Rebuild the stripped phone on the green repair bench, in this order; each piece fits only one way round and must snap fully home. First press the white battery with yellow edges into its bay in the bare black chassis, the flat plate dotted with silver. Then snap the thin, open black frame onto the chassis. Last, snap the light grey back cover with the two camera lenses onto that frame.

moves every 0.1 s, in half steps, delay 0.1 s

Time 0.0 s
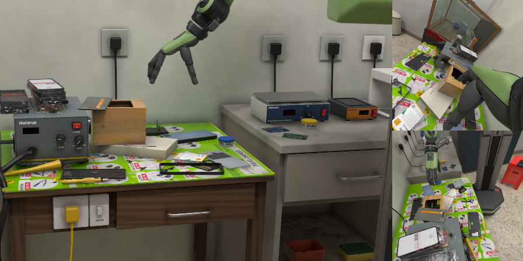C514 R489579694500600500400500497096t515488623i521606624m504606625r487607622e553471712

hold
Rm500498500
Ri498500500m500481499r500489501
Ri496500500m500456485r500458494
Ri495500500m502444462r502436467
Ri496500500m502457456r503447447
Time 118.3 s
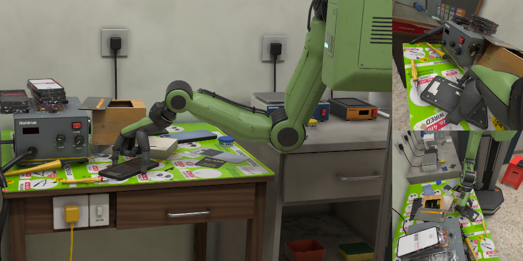C514 R464627647486597478416500555052t515500624i515592625m506543574r490540566e563600651

Rt501522500i501479500
Rm500500497r500500497
Rt500521499i501481499m500500497r500500497
Rm500500497
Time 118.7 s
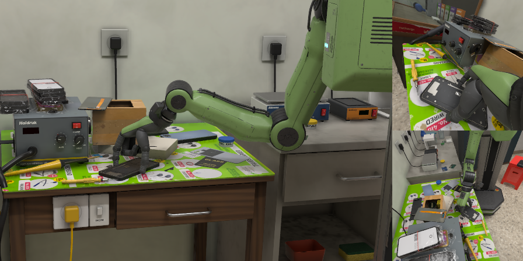C514 R464627648486597478416500555048t515503625i515589626m506544571r490540562e563600651

Rm500500497r500500497
R500504502
R500500500m500500497r500501497
R498496500500502502500
R498490500m500500497r500501498
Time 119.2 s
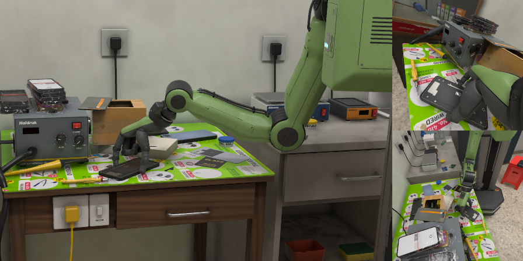C514 R464626647486597478416501555048t515503625i515589625m506544567r490541558e563600651

R500480500
R500470500
R500472500t502520499m500501498r500501499
hold
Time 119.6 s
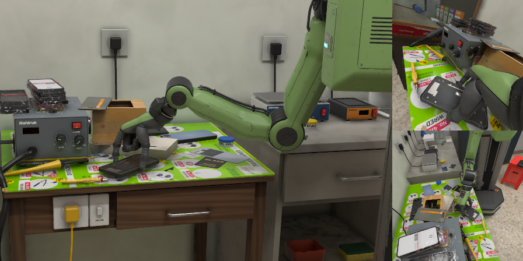C514 R464623647485596478417500555048t514504625i515589625m506544564r490542557e562600651

hold
R500498500
hold
R510496504
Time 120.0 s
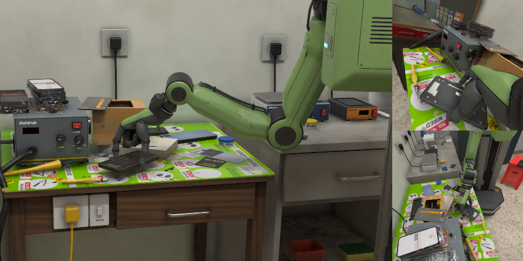C514 R463621648485596478417500556048t515504625i515589625m506545563r490542556e562600651

R531492507502502502500
R554486514503502507500
R574482517505502509500
R584482519505502509500
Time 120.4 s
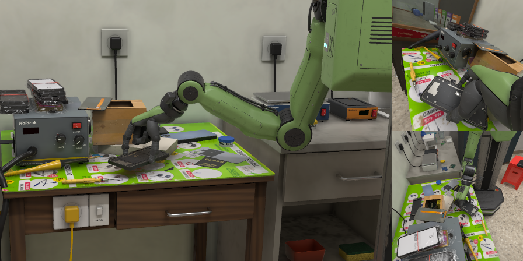C514 R470620649483596480418497556048t515504625i515589625m506545563r490542556e568601654

R586488519505502507500
R584494519505500507500
R584498519505498507500
R586498519505494507500
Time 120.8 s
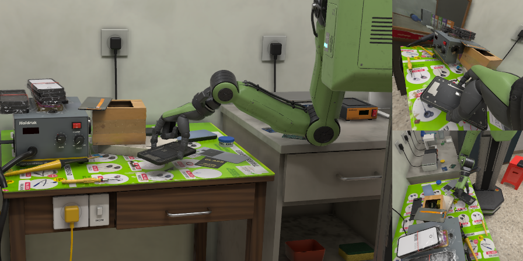C514 R490617655475596484419489557048t515504625i515589625m506545563r490542556e587600665

R586498519505490507500
R580500516503486505500
R571500514502482502500
R558500514500478500500
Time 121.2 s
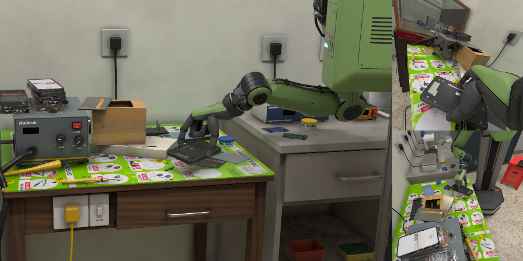C514 R507617659473595485415483550048t515504625i515589625m506545563r490542556e607587683

R545500512498474498500
R531500507499472496500
R519502505499472494500
R509502506499470494500
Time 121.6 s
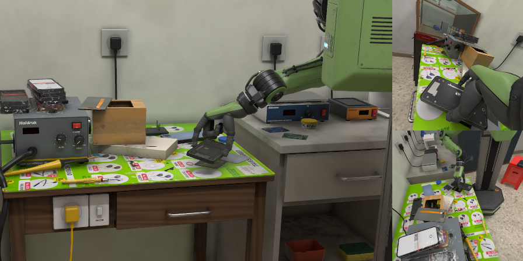C514 R516617661477595479407485532048t515504625i515589625m506545563r490542556e609562705

R501502504499468494500
R495502505501468492500
R491502507501468492500
R487500506499468494500
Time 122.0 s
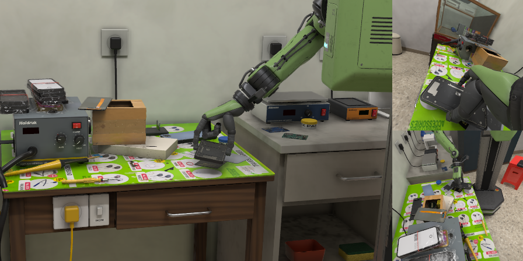C514 R517617662486596475401489512048t515504625i515589625m506545563r490542556e596541717

R484500507499468494500
R486502512501468494500
R485502514501468494500
R487502518501468494500
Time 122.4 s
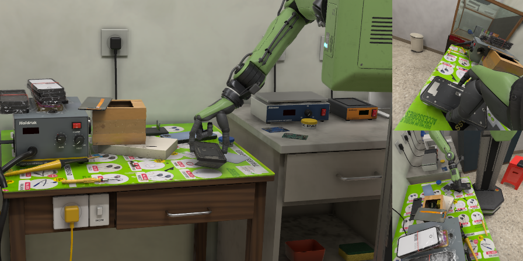C514 R514618663497596473401494488048t515504625i515589625m506545563r490542556e580526719

R490502521501468494500
R492500523499468496500
R496498526499468496500
R501500529499468496500
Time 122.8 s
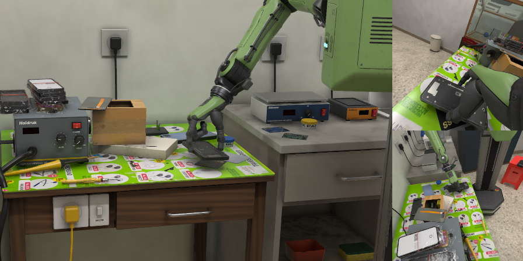C514 R512618669509596474408498462048t515504625i515589625m506545563r490542556e569518718

R505500529499466496500
R507500532498466498500
R512500535496468497500
R520502538497468495500
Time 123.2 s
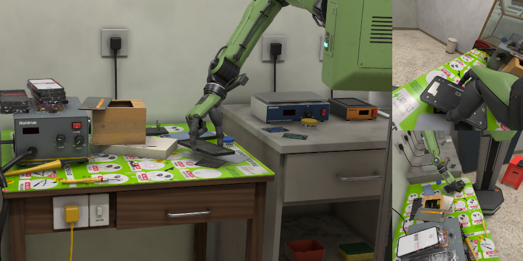C514 R514618676517596476420500440048t515504625i515589625m506545563r490542556e563514716

R527506541497468495500
R534510540497470495500
R536512537496474497500
R530510528498482498500
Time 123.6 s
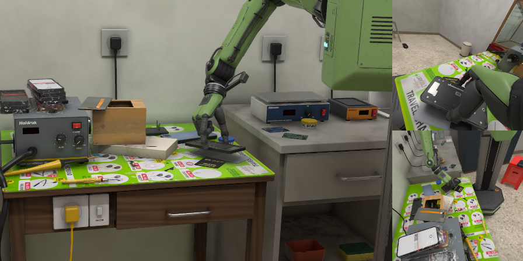C514 R521620684525594479435500424048t515504625i515589625m506545563r490542556e559514715

hold
R502500502500498498500
hold
hold
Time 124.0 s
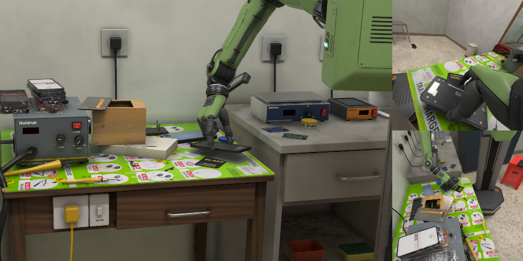C514 R524621687527594480440500420048t515504625i515589625m506545563r490542556e558515715

R500512498505500507500
R503522496510500514500
R503522496510500514500
R500514498507500509500
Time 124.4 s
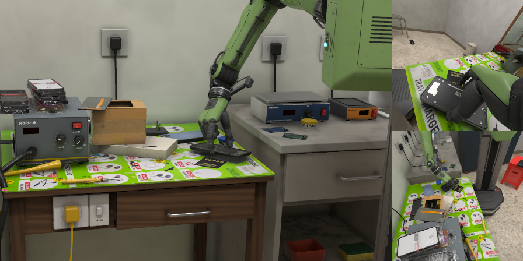C514 R524624687521596484440500420048t515504625i515589625m506545563r490542556e560515715

R500510498505500507500
R500508498505500507500
hold
R502502500
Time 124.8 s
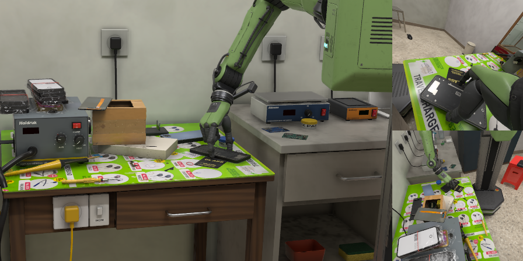C514 R524626687516598488440500420048t516503624i515589625m506545563r490542556e562517716

hold
hold
R500498500498500500500
R500494500496500497500
R500490502495500493500
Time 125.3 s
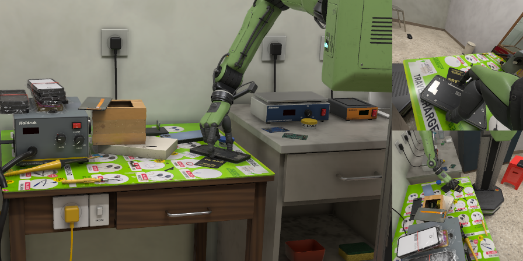C514 R524626687517598487440500420048t516503624i515589625m506545563r490542556e562517716

R498486502493500491500
R498480502492500488500
R498476500490500488500
R498484500493500491500
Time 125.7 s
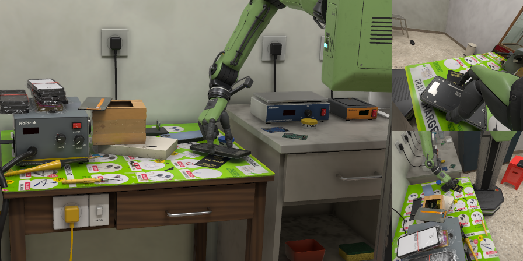C514 R524623687524595482440500420048t515504624i515589625m506545563r490542556e560516715

hold
R500498500
hold
R498498498500502500500
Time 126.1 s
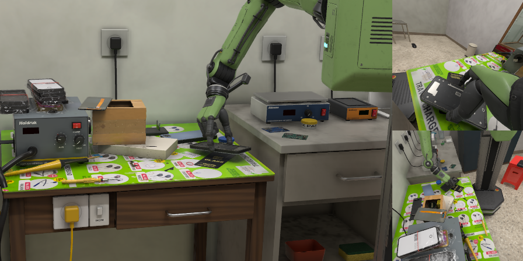C514 R523621687527594480440500420048t515504624i515589625m506545563r490542556e558515715

R485494483502510502500
R469488466502518502500
R465486455504526503500
R466488451505530505500
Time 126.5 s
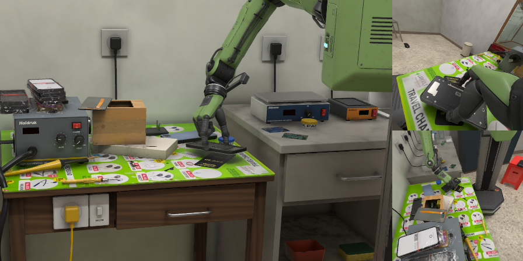C514 R519620682524595479433500426048t515504624i515589625m506545563r490542556e559514715

R475494455505532505500
R485496459503534505500t500520500r500501500
R493498460504534503500
R496498463504534503500
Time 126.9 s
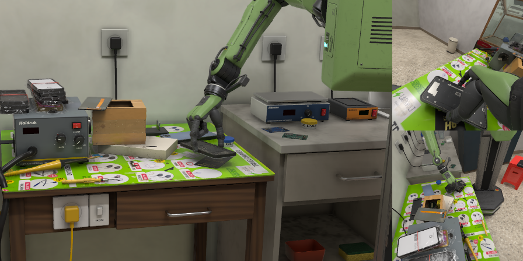C514 R514619673516596477417500444048t515504625i515589625m506545563r490543556e563514716

R502500468501534504500t501519497i501482498
R505500470501532504500t500490500i499511501m500499508r500498507
R510500475501532504500i499514501
R507500485499520504500r500498507
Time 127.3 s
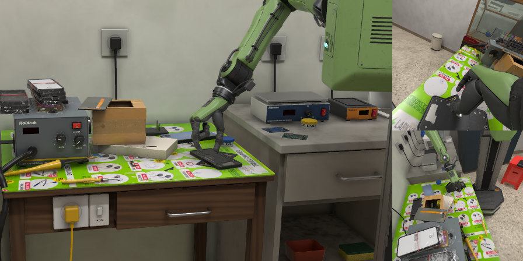C514 R514619666508597476406499466024t515520624i515575625m506544566r490542559e569518718

R503500494500506502500m500500506r500499505
R500500500
hold
R500500500498498498500t500495500i500504500
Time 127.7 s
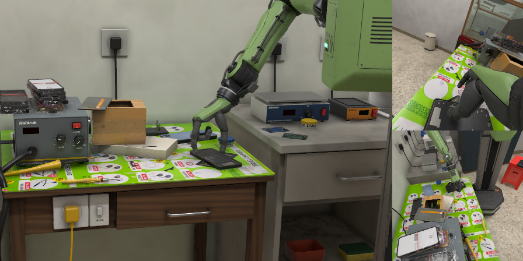C514 R515619664505597475404498472038t515510625i515584625m506543574r490540565e573520719

R499500504498488489500t500487500i500512500
R500502510493480483500i500512500
R503504519484482487500
R509504528479486494500
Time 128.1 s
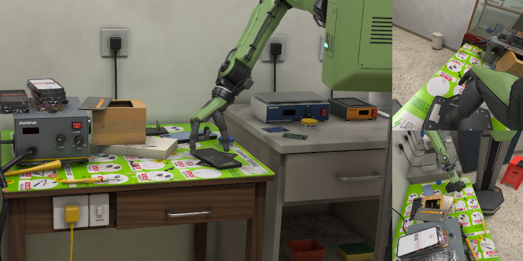C514 R515619666515595472407504463055t515499625i515595626m506543574r490540566e566516717

R516504539480488499500i500501500
R517506544486488500500
R515514533498490502500
R511518518507494505500
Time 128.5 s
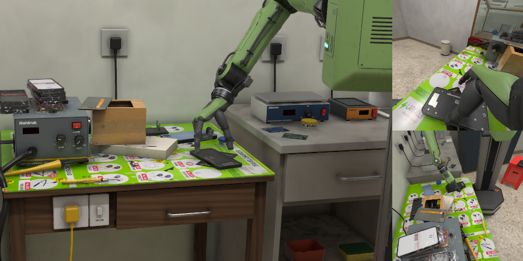C514 R518620673519591462411500455058t515497625i515597626m506543574r490540566e569519718

R507512507508496503500
hold
R498500500
hold
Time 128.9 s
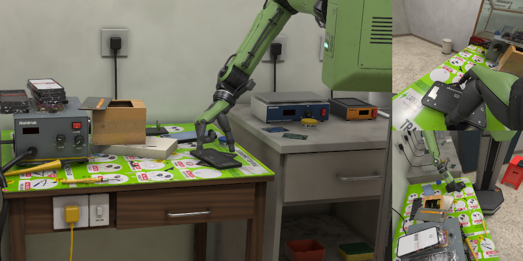C514 R520622675518592466412500452058t515497625i515597626m506543574r490540566e570519718

hold
R501510496511500506500
R501520494524500514500
R503520492526500515500
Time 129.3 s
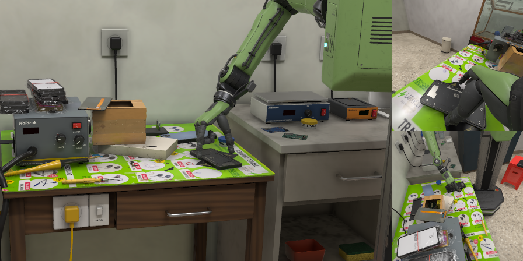C514 R520624675516595472412500452058t515497625i515597626m506543574r490540566e570519718

R503514494522500512500
R503508496515500507500
hold
hold
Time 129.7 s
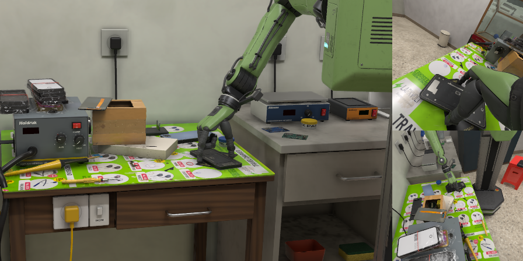C514 R520627675508599485412500452058t515497625i515597626m506543574r490540566e572521719

hold
Rt500507500i500492500
Rt500511500i500489500
Rt500511500i500489500
Rt500503500i500498500
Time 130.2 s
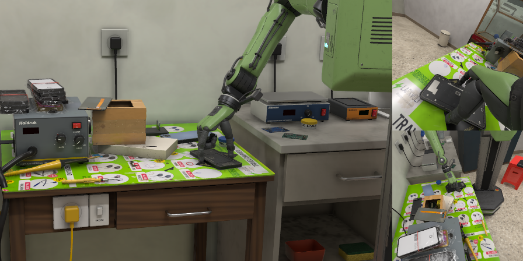C514 R520627675509599485412500452050t515502624i515591625m506543574r490540566e572521719

Rt500509501i501491501m500500498r500500498
Rt500516500i501484500m500500497r500500497
Rt500519500i501481500m500500497
Rt500520499i501480499m500500497r500500497
Rt501521499m500500497r500500497
Rm500500497
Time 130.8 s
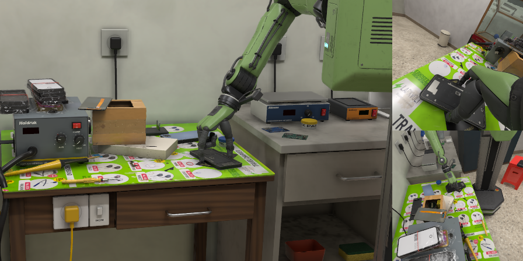C514 R520626675509599485412500452048t515503625i515589626m506543571r490541563e572521719

Rm500500497r500500497
R500500502498500500500
R498498500496498497500m500500497r500501497
R498494500492496497500
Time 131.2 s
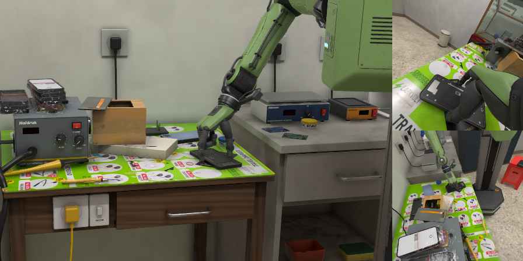C514 R520626675509598485412500452048t515503624i515589625m506543567r490541559e572521719

R498490500489492494500m500500497r500501498
R498484502485490493500
R498478502479490490500m500501498r499501499
R498480502483492491500
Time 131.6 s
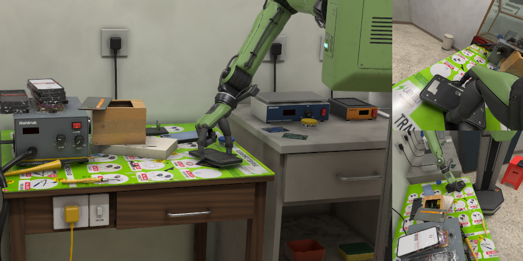C514 R519625675514597478415500447048t515503624i515589625m506544564r490542557e569519718

R500486502
R500494500498498500500
hold
hold
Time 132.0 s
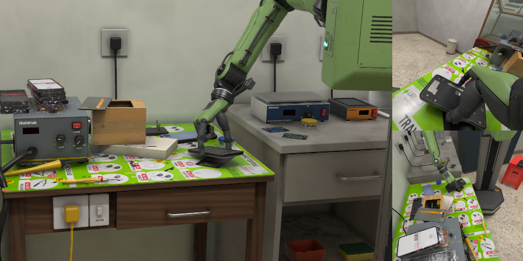C514 R519621675518594471417499444048t515503624i515589625m506544563r489542556e567517718

R490498488504508503500
R480494476507514505500
R477490470507520505500
R481488468509524506500
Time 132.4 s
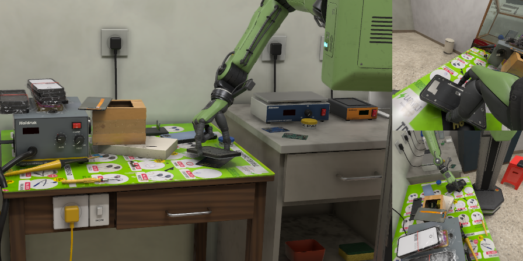C514 R518621673516595472415499447048t515503624i515589625m506544563r489542556e568518718

R489490472509528508500
R498494475507528507500
R505496481505530507500
R509496483505532507500
